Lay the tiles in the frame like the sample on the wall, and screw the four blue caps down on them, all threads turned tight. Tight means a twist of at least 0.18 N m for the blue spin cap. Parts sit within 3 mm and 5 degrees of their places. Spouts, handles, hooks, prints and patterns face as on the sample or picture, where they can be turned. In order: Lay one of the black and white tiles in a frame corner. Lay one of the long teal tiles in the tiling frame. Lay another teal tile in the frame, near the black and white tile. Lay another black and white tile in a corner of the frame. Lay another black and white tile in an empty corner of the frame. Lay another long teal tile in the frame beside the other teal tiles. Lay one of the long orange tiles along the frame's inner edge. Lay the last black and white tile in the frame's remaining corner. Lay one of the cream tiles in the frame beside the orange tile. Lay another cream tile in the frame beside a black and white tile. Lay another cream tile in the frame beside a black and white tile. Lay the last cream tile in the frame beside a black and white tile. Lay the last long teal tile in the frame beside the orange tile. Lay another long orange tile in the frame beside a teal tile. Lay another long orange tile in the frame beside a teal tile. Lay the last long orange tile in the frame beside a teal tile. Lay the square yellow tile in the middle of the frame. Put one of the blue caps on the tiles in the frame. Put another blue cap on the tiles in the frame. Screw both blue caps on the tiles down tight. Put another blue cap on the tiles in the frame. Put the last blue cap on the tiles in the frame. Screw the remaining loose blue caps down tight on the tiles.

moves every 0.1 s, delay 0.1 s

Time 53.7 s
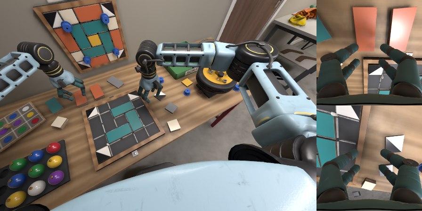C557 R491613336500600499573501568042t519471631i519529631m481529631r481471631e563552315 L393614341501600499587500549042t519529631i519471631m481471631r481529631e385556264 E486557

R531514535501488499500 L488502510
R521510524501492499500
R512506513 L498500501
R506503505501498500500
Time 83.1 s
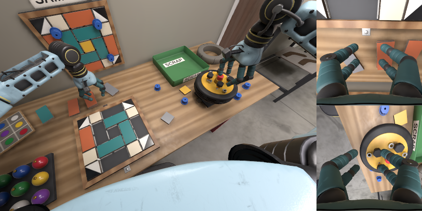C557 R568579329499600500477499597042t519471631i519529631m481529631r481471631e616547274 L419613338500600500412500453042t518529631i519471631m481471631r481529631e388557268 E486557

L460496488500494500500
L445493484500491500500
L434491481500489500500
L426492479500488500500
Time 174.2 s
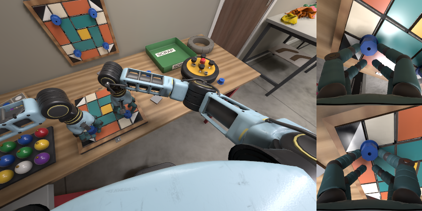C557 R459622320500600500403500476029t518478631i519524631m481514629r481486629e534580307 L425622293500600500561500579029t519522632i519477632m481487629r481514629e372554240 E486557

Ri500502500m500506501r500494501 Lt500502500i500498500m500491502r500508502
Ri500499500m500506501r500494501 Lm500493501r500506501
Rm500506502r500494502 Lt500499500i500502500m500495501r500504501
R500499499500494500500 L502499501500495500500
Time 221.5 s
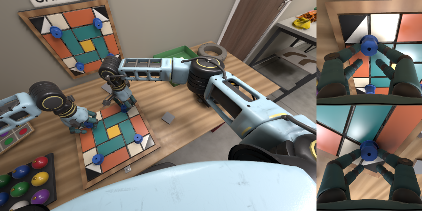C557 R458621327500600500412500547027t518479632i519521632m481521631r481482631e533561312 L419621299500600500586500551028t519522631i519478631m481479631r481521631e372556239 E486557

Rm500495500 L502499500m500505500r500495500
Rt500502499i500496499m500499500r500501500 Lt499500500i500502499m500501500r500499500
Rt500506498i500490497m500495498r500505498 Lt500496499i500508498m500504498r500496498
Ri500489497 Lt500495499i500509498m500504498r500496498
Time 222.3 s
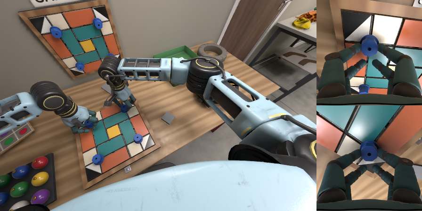C557 R458621327500600499412500548025t518480631i519521631m481514629r481487629e533562312 L419621299500600500586500551026t519521631i519479631m481486629r481514629e372556240 E486557

R509500490501572500500 L490500497500574500500
R508500488500578500500 L489500499501579500500e498495494
R506500487500579500500 L488500502501581500500
R503500487500580500500 L489499505501582500500
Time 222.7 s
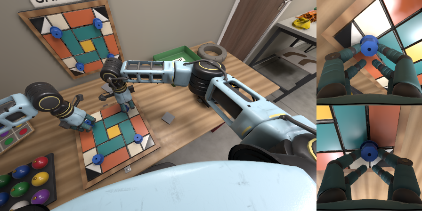C557 R460621324500600500479500598025t518480631i519521632m481514629r481488629e536565313 L415621299501600500594500465026t519521631i519479631m481486629r481514629e371555237 E486557

R500500487500580500500 L491499507500583500500
R497500488500581500500 L493499509500583500500
R495500488500581500500 L496500511500583500500
R493500490500581500500 L498500512501582500500e503500511
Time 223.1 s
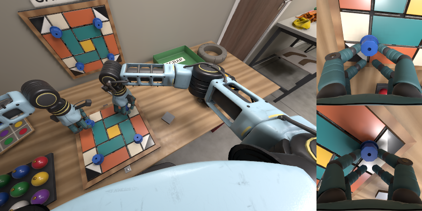C557 R459621320500600500552500585025t518480631i519521632m481514629r481488629e536566312 L412621301501600500542500409026t519521631i519479631m481486629r481514629e371554237 E486557

R491500492500580500500e488511493 L501500512501582500500e503498513
R490500495500580500500e487511492 L504499512501582500500e504497514
R489500497500580500500e486512491 L507499511501583500500
R489499500500581500500 L509499509501583500500
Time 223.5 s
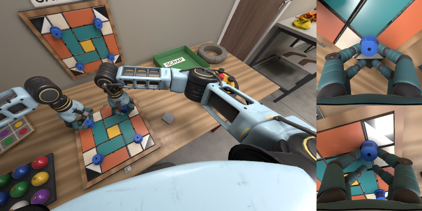C557 R456621318500600500599500515025t518479631i519521632m481514629r481488629e533569310 L413621305501600500456500410026t519521631i519479631m481486629r481514629e372554241 E486557

R489500502500581500500 L511500507501583500500
R490500505501581500500 L513500505501582501500
R492500507501580500500 L514500502501582501500e504500511
R494500509501580500500 L514499499500582500500e503498509
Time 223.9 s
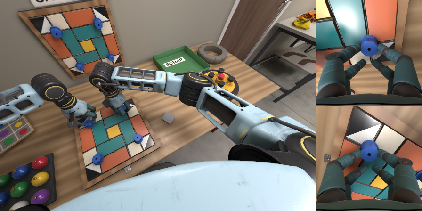C557 R452621319500600500575500434025t518479631i519521632m481514629r481488629e528572308 L416621307500600500403500478026t519521631i519479631m481486629r481514629e374554244 E486557

R496500511500580500500 L514499496500583500500e502498506
R499500511500581500500 L513500494500583500500e501497504
R502499512500581500500 L512500491501583500500
R505499511501580500500 L509500489500582500500
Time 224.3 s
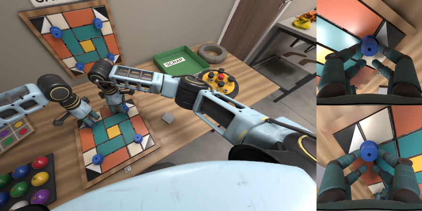C557 R451621323501600499498499400025t518479631i519521632m481514629r481488629e525574306 L420621307500600500422500562026t519521631i519479631m481486629r481514629e374554246 E486557

R507500510501580500500 L507499488500582500500
R509500509501580500500 L504499487500582500500
R511500507500580500500e504514494 L502500486500582500500e497497491
R511500505500570500500t500502500i500496499 L500500488500571500500t500498499i500503499
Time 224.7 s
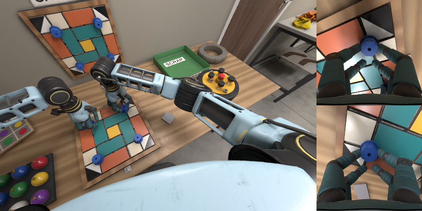C557 R453621326500600500422500437025t518479631i519521632m481514629r481488629e525576305 L421621303500600500499500600026t519521631i519479631m481486629r481514629e374553245 E486557

R510500503500554500500t500499500i500501500 L499499491500554500500t500501500i500499500
R507500501500534500500t500498500i500503500m500503500r500497500 L499499494500535500500t500502500i500497500m500497500r500503500
Rt500495500i500504500m500505500r500495500 Lt500504500i500495500m500495500r500505500
Rt500494500i500504500m500508501r500490501 Li500496500
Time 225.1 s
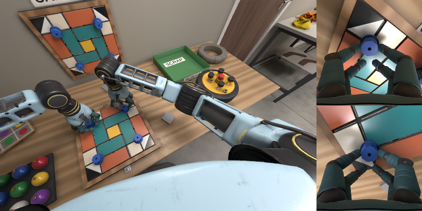C557 R455622328500600499401500489029t518478631i519523632m481515629r481487629e526580303 L421622301500600500554500584029t519523631i519477631m481486629r481515629e373553243 E486557

Rt500497500m500508502r500490502 Li500498500
R501499499501501500500m500507502 Lm500494501r500506501
Ri500500499m500505501r500495501 Lm500494501r500506501
Rt501501500 Lm500494502r500506502
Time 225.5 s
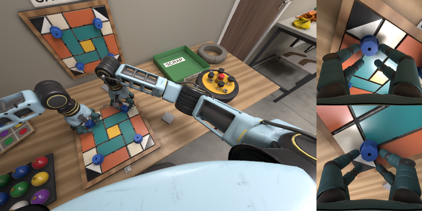C557 R455622328500600500400500492036t518474631i519526632m481523631r481477631e527581303 L420622300500600500557500582035t519526631i519475631m481480629r481520629e373553242 E486557

Rm500502500r500498500
R499499498500486500500 L502500502500485500500m500497501r500503501
R496499497500464500500 L504500505500462500500
R493499496500443500500 L504499508500441500500
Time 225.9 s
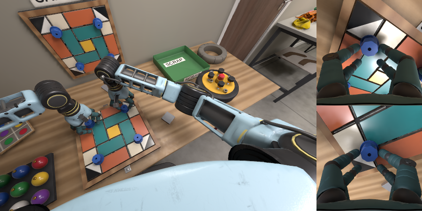C557 R455622327500600500401500486035t519475631i519526631m481525631r481475631e527580303 L421622301500600500551500586035t519526631i519475631m481475631r481525631e373553243 E486557

R492499494500432500500 L503499510500429500500e504501511
R492499492500427500500 L501499511500424500500e503500509
R494499490500426500500 L499499512500422500500e504500510
R496499489499425500500 L496499510500421500500e503501507
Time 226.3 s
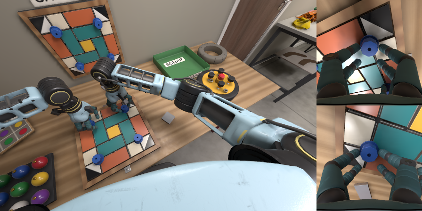C557 R452622326500600500434500425035t519475631i519526631m481525631r481475631e525577304 L421621304500600500479500598035t519526631i519475631m481475631r481525631e374553245 E486557

R498499488499425500500 L494500509500421500500e501502503
R500499488500425500500 L492500507500421501500e501503502
R503499488500425500500 L490499505500422501500e499502498
R505499488500425500500 L489499503500422501500e499502497
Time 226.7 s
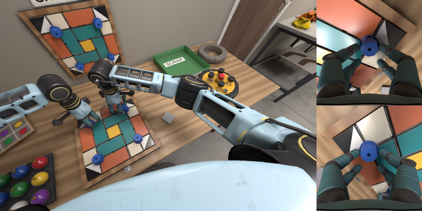C557 R451621322500600500510500400035t519475631i519526631m481525631r481475631e525574306 L419622307500600500413500549035t519526631i519475631m481475631r481525631e374554246 E486557

R507500489500425500500 L488499500500422500500e498501494
R509500490500425500500 L489499497500421500500e497499492
R511500492500425500500 L489500495500421500500
R512499494499424500500 L491499493500421500500
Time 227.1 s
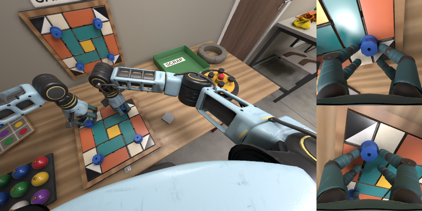C557 R453622319500600501579500439035t519475631i519526631m481525631r481475631e528572308 L415622307500600500406500466035t519526631i519475631m481475631r481525631e374554245 E486557

R513499497499425500500 L493499491500421500500
R513499499500425500500 L495499489500421500500
R513500501500425500500e512494506 L497500487500421500500i500501500m500501500r500499500
R512499504500425500500e511494505 L499499488500432500500t500490500i500505500m500505500r500490500
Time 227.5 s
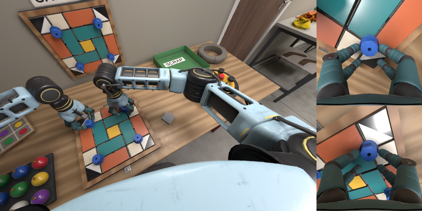C557 R456622318500600500599500516035t519475631i519526631m481525631r481475631e532569310 L413622305500600500464500407035t519526631i519475631m481475631r481525631e372555241 E486557

R512499506500425500500t500501500i500499500m500499500e509494505 L500499490499448500500
R510499506500434500500t500505500i500490500m500490500r500510500 L501499494499467500500t500496500i500505500m500505500r500495500
R507500505500449500500 L501499497500482500500t500503500i500500499m500505500r500496500
R504500504500467500500t500505500i500495500m500495500r500504500 Lm500505500
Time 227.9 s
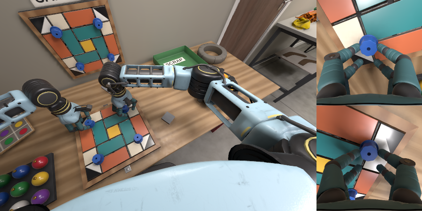C556 R459622320500600500560500580029t519477631i519522631m481522631r481478631e535567312 L412622302500600500518500402028t519521631i519477631m481479631r481518631e372555238 E486557

Rt500501500i500501500m500496500r500504500 Lt500498500i500502500m500501500r500499500
Rt500504499i500494498m500497499r500503499 Lt500493498i500508498m500504498r500495498
Rt500505498i500491497m500494498r500505498 Lm500504498r500495498
Rt500506498i500490497r500505498 Li500508498r500495498
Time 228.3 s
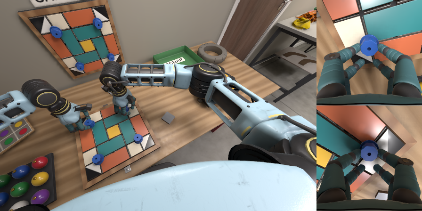C557 R460622321500600500542500591027t519479631i519522631m481516631r481484631e536566312 L412621302500600500522500403027t519521631i519478631m481483630r481515630e372555238 E486557

Lt500495499
R501499499
R500499497500513500500 L501499502500514500500
R498499494500534500500 L501500506500537500500e502496509
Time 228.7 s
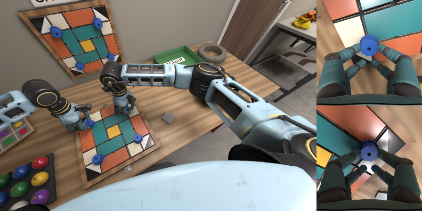C557 R460622321500600500542500591026t519479631i519521631m481512629r481488629e536566312 L412622302500600500522500402026t519521631i519479631m481486629r481511629e372555238 E486557

R496499493500553500500 L502500509500557500500e503496512
R494499492500565500500 L503500510500569500500
R492499493500570500500 L506499510500574500500
R491499495500571500500 L508499510500576500500
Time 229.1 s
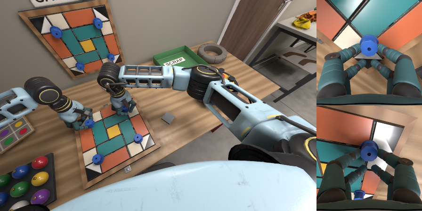C557 R458622319500600500588500548025t519479631i519521631m481512629r481488629e534568311 L413622305501600500455500411026t519521631i519479631m481486629r481511629e373554241 E486557

R490499497500572500500 L510499508501576500500
R490499499501572500500e487509492 L510500507501576500500
R490500502501572501500 L511500505501576500500
R491500503501572500500 L513500502501577500500e503498509
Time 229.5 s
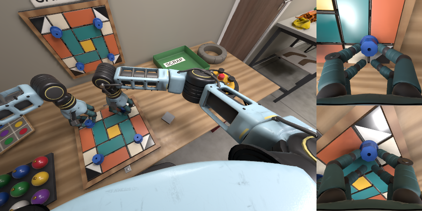C557 R455622318501600500598499482027t518479631i519521631m481512629r481488629e531570310 L415622307500600500407500462026t519521631i519479631m481486629r481511629e373555244 E486557

R492500505500572500500 L514499499501577500500e503498508
R492499506500572500500 L513499496500577500500e502498506
R495499508500572500500 L511499495500567500500e502499505
R497499509501572500500 L509499495500551500500e501498503
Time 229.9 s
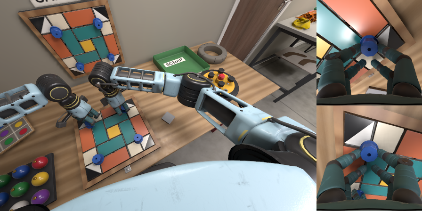C557 R452622320501600499558499418026t519479631i519521631m481512629r481488629e527572307 L419622307500600500410500543026t519521631i519479631m481486629r481511629e374554246 E486557

R499500509501563500500 L506499497500533500500
R500500507501549501500
R501500504500531501500
R502499502500517500500 L502499499
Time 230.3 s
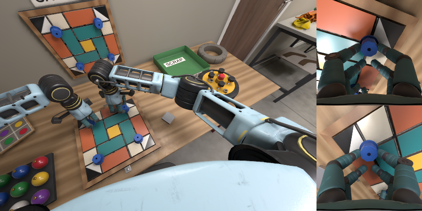C557 R451622323500600500496500400026t519479631i519520631m481512629r481488629e525574306 L420622306500600499431500572027t519521631i519478631m481486629r481511629e375553247 E486557

hold
R501499500500503500500
hold
hold
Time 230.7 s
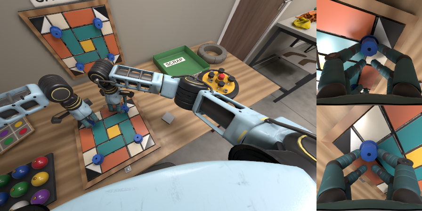C557 R451622323500600500487500401026t518479631i519521631m481512629r481488629e525574305 L420622306500600499432500573026t519521631i519479631m481486629r481511629e374553247 E486557

R502500500500504500500t500508498i500487496m500495498r500504499 L502499499501503500500t500492498i501511497m500504499r500496499
R502500500500508500500t500518494i500473489m500482491r500518492 L502499498501508500500t500482493i501525490m500518492r500483491
R502499502500516500500t500528487i500460476m500469480r500530480 L503499497500516500500t500473487i501538479m500530482r500470481
R502499503500524500500t501530484i500456471m500470478r500530478 L504499496500524500500t500471485i500541475m500530480r500471479
R503499504500532500500t501529486i500457474m500474482r500526482 L505499495500531500500t500472486i501540476m500525483r500475483
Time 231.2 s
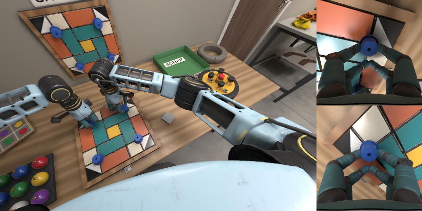C557 R451622324500600499477500403024t518480631i519520631m481505626r481494627e525574305 L420622306500600500439500580023t519519630i519480631m481494627r481504626e374554246 E486557

R504499504501537500500t501527488i499459476m500476484r500524484 L504499494500536500500t499473487i501539477m500524484r500477484
R504499504501540500500t501526488i499460477m500477485 L504499493500539500500t499474488i501538478m500523485r500477485
R506499504501541500500i499460477m500478485r500523485 L503499492500540501500t499475488r500478485
R508499502500539500500t502525489i499462479m500479486r500522486 L503498492501539501500t499475489i501537479m500522486r500478486
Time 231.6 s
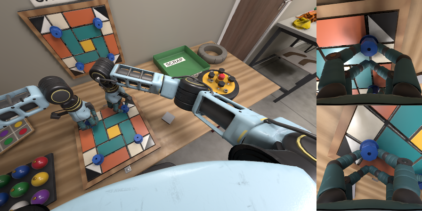C557 R451622325500600500447500415023t517481630i519520631m481504626r481494627e525575305 L422622304501600500468501595023t519519630i519480631m481494627r481504626e374554245 E486557

R508499501500536500500t502524490i499464480m500480487r500521487 L503498493501535500500t499476489i501537479r500479486
R507499499500526500500i499464480r500520487 L502498494500525500500i501536480m500521487
Rt501523490i499465481m500481488r500520488
Ri498465481 Lt498476490i501536481r500480487
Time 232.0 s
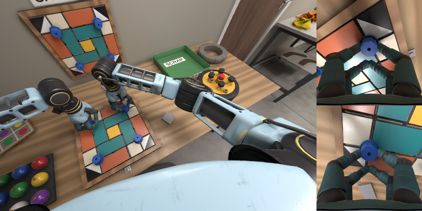C557 R453622326500600500418500443023t518481630i519520631m481504626r481494627e526577304 L422622302500600500507500600023t520519630i519480631m481494627r481504626e374554244 E486557

Rt501522491i498465482m500482489r500519489 Li501536481
Ri498466482 Li501536481
Ri498466482 Lt498476490i502535481m500520488
R502499499t501517494i498473488m500486492r500515492 Lt499482493i501528487m500515491r500485491
Rt501506498i499490497m500495497r500505497 Lt499494498i501510497m500505497r500495497
R502498499t500499500i500501500m500501500r500499500 L502498499t500501500i500499500m500499500r500501500
R502497499t500497500i500503500m500503500r500497500 L502497499t500503500i500497500m500497500r500503500
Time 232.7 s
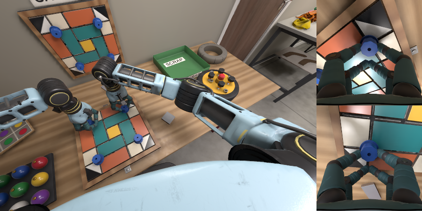C557 R453622327500600500416500445025t517480631i519521632m481505627r481493627e526577305 L421622302500600500510500600025t520520631i519479631m481493627r481504626e374554244 E486557

R501496499t500495500i500505500m500505500r500495500 L502496499t500504500i500495500m500496500r500505500
R501493499t501482500i500516499m500523503r500478503 L501493499t499517500i500483500m500479503r500524504
R501489499t501482500i500518499m500527504r500474503 L501489499t498520500i500482500m500474504r500528504e500493501
R502477499t501488500i500513499m500525503r500476503 L500477499t499513500i500488500m500476503r500526504
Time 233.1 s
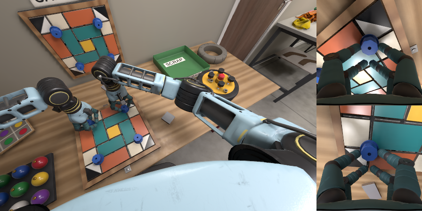C557 R453621327500600500416500446037t517474631i519526632m481511627r481487628e526576305 L421621302500600500511500599036t520526631i519474631m481487628r481510627e373554244 E486557

R503464499i500505500m500516502r500485501e499480508 L500464499t499503500
R506449499e503465514 L498449497500499500500m500492501r500508501
R510438499r500496500e508455517 L494439495500498500500m500496500r500504500
R519436498m500502500e517448520 L486436491500497500500r500503500
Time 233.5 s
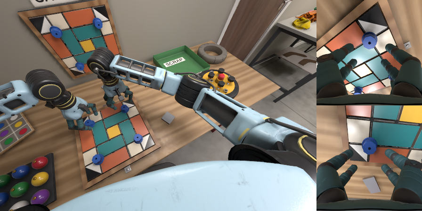C557 R454609327500600500416500446061t518461631i519538631m481536631r481464631e527568308 L421609302500600500510500599060t519538631i519462631m481464631r481536631e373548242 E486557

R528440497e527451519 L478440486500496500500m500499500
R538456496m500501500e538459518 L470456481500496500500
R544474496e546469515 L466474478
R540488496e541478511 L469488480499497501500
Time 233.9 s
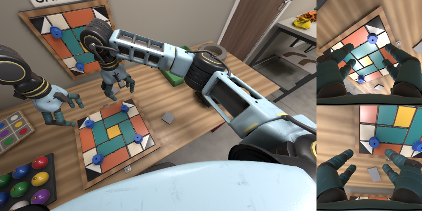C557 R460593326500600501416500446061t518461631i519538631m481537631r481463631e534557313 L415593299500600501507499600060t519538631i519462631m481462631r481538631e371545236 E486557

R531496497e531484507 L476496485
R519499498e518492503 L486498491
hold
R505500499
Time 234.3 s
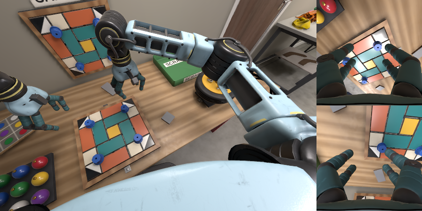C556 R470590325500600500416500446061t518461631i519538631m481538631r481463631e545551316 L406590294500600500504500600060t519538631i519462631m481462631r481538631e370546228 E486557

hold
hold
hold
hold
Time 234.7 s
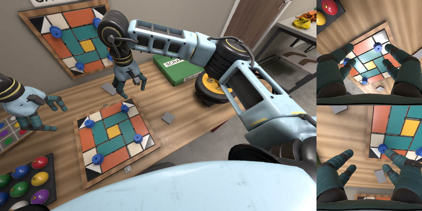C557 R471590325500600500416500446061t518461631i519538631m481538631r481463631e546550316 L405590294500600500504500600060t519538631i519462631m481462631r481538631e370546227 E486557

L501500499
hold
hold
hold
